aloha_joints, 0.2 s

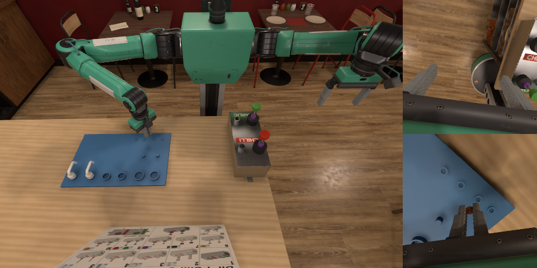R joints 107 69 -114 127 -90 80 5, 444 -323 70, 0 0 -100, -79 61 0, 11. L joints 118 67 -91 104 -72 111 -139, 501 399 318, 0 0 -100, 0 -100 0, 110. Torso joints 604. Base. Camera 987 -64 758, -62 -1 -79, -1 100 -1
[2.063, 1.163, -1.585, 1.818, -1.261, 1.941, -2.428, 1.00, 1.873, 1.203, -1.991, 2.221, -1.573, 1.397, 0.084, 0.10, 0.604, 0.000, 0.000, 0.000]

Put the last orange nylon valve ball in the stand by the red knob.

[2.063, 1.163, -1.585, 1.819, -1.261, 1.941, -2.428, 1.00, 1.890, 1.063, -1.946, 2.204, -1.505, 1.405, 0.194, 0.00, 0.604, 0.000, 0.000, -0.001]
